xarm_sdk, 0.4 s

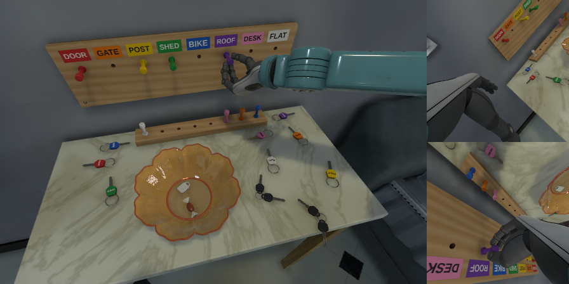R 657 -173 238, 97 20 11, 0 50 -87, 12, tips 15 31 124, 24 57 125, 6 59 125. L 451 400 241, -1 0 -100, -99 15 1, 96, tips 15 12 123, 21 -106 124, 4 -106 125. Base. Head -13 49. Camera 175 -17 504, 64 -14 -75, -22 -98 0
right.set_servo_cartesian([656.6, -172.6, 238.2, -82.5, 29.1, -74.8])
right.set_gripper_position(109)
right.move_thumb(15.0, 30.9, 124.2)
right.move_index(24.0, 57.1, 124.7)
right.move_middle(6.2, 59.2, 124.6)
left.set_servo_cartesian([450.6, 399.7, 240.6, 179.6, 0.2, -98.6])
left.set_gripper_position(850)
left.move_thumb(15.1, 12.0, 123.1)
left.move_index(21.2, -105.7, 124.2)
left.move_middle(4.1, -106.2, 125.3)
base.move(0.0, 0.0, 0.0)
head.move(-12.6, 48.9)

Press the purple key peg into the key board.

right.set_servo_cartesian([652.5, -172.1, 237.3, -82.5, 29.0, -74.8])
right.set_gripper_position(178)
right.move_thumb(14.9, 28.0, 124.2)
right.move_index(24.0, 65.0, 124.7)
right.move_middle(6.2, 65.1, 124.6)
left.set_servo_cartesian([450.9, 399.5, 240.4, 179.6, 0.2, -98.6])
